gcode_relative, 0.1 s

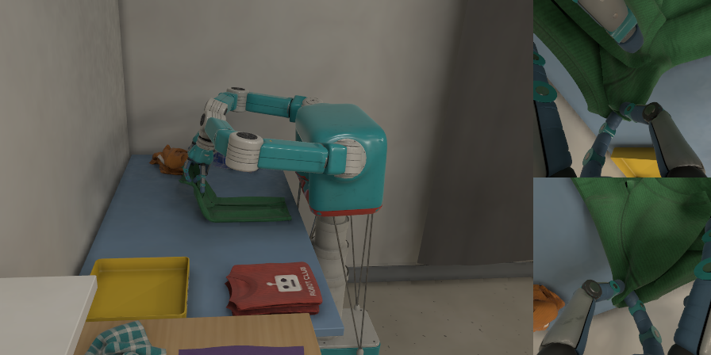R 511 -84 158, 33 0 -94, 89 34 31, 1, tips 0 -5 122, 97 0 107, 0 9 123, -98 0 106. L 515 73 156, 32 0 -95, -89 -34 -30, 1, tips 0 5 122, 99 0 106, 0 -9 123, -98 0 106. Base. Camera 419 1560 786, -10 -92 -38, -100 9 4

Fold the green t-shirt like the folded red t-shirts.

T1 G91 G1 X0.0 Y0.0 Z0.0 A0.0 B0.0 C0.0 S0.0
T2 G91 G1 X0.0 Y0.0 Z0.0 A0.0 B0.0 C0.0 S0.0
